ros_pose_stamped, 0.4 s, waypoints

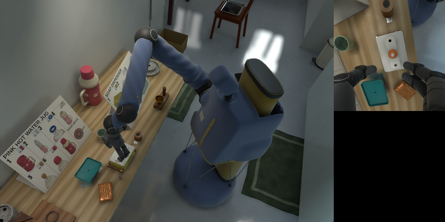R 718 100 128, 3 -5 -100, -55 83 -6, 65, tips 0 -43 170, 15 44 174, -15 44 173. Camera 718 788 1296, -23 -59 -78, -96 28 6
pose: {position: {x: 0.7178, y: 0.1002, z: 0.1276}, orientation: {x: -0.287, y: 0.958, z: -0.027, w: 0.008}}
gripper: {position: 0.0647}
thumb: {thumb_x: 0.0000, thumb_y: -0.0433, thumb_z: 0.1700}
index: {index_x: 0.0152, index_y: 0.0440, index_z: 0.1737}
middle: {middle_x: -0.0152, middle_y: 0.0438, middle_z: 0.1732}

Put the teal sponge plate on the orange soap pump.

pose: {position: {x: 0.7677, y: 0.1206, z: 0.1400}, orientation: {x: -0.083, y: 0.993, z: -0.062, w: 0.055}}
gripper: {position: 0.1328}
thumb: {thumb_x: 0.0000, thumb_y: -0.0789, thumb_z: 0.1765}
index: {index_x: 0.0152, index_y: 0.0771, index_z: 0.1780}
middle: {middle_x: -0.0152, middle_y: 0.0776, middle_z: 0.1777}
